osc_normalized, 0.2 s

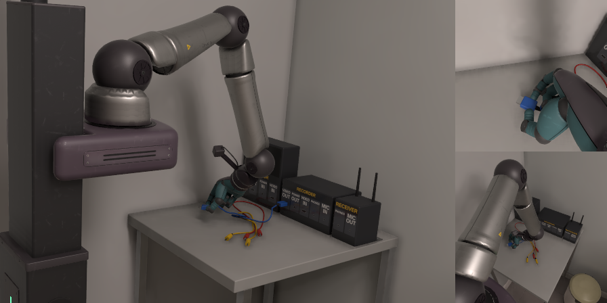R 445 214 34, -44 28 -85, 55 84 -1, 7, tips 17 31 107, 18 61 109, 6 45 62, -10 43 56, -22 42 51. Base. Camera -484 -1042 556, 60 77 -22, 79 -60 7

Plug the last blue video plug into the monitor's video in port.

[0.052, 0.002, 0.017, 0.019, 0.018, -0.182, 1.00, 0.000, 0.000, 0.000, 0.000, 0.000, 0.000, 0.000, 0.000, 0.000, 0.000, 0.000, 0.000, 0.000, 0.000, 0.000, 0.000, 0.000, 0.000]
